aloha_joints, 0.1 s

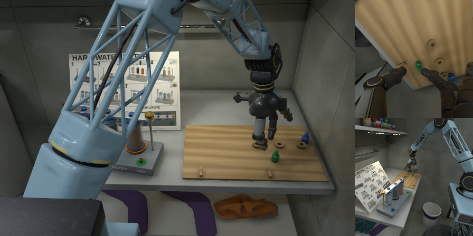R joints 35 38 -3 97 -13 45 3, 585 -464 103, -11 -16 -98, 86 -52 -1, 35, tips 0 -30 176, 30 124 157, 0 28 178, -30 124 157. Torso joints 466. Base. Camera -258 -245 780, 81 7 -58, 6 -100 -3
[0.607, 0.665, -0.058, 1.699, -0.219, 0.780, 0.046, 0.23, 0.000, -0.030, 0.176, 0.030, 0.124, 0.157, 0.000, 0.028, 0.178, -0.030, 0.124, 0.157, 0.466, 0.000, 0.000, 0.000]

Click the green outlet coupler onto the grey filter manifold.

[0.662, 0.685, -0.027, 1.692, -0.276, 0.711, -0.125, 0.23, 0.000, -0.031, 0.176, 0.030, 0.125, 0.157, 0.000, 0.027, 0.178, -0.030, 0.124, 0.157, 0.466, 0.000, 0.000, 0.000]
